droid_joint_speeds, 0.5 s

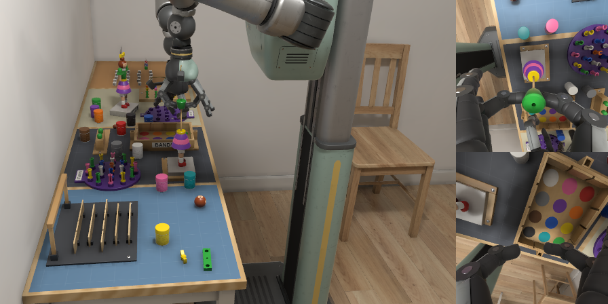R joints 102 37 -125 136 -63 -12 -110, 335 -173 112, 0 0 -100, 41 -91 0, 31, tips 0 -25 129, 23 102 129, 0 23 131, -23 102 129. L joints 110 3 -106 124 -70 11 19, 327 -10 202, -1 7 -100, 98 -17 -2, 18, tips 0 21 129, 23 -79 145, 0 -15 129, -23 -84 143. Torso joints 792. Base. Camera 421 1310 723, -16 -88 -44, -99 15 5

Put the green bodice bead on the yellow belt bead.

[0.00, 0.00, 0.00, 0.00, 0.00, 0.00, 0.00, 0.76, 0.000, 0.000, 0.000, 0.000, 0.000, 0.000, 0.000, 0.000, 0.000, 0.000, 0.000, 0.000, -0.19, -0.08, -0.21, -0.09, 0.09, -0.24, -0.05, 0.99, 0.000, -0.003, -0.001, 0.000, 0.000, 0.000, 0.000, 0.002, 0.002, 0.000, 0.000, 0.000, 0.000, 0.000, 0.000, 0.000]
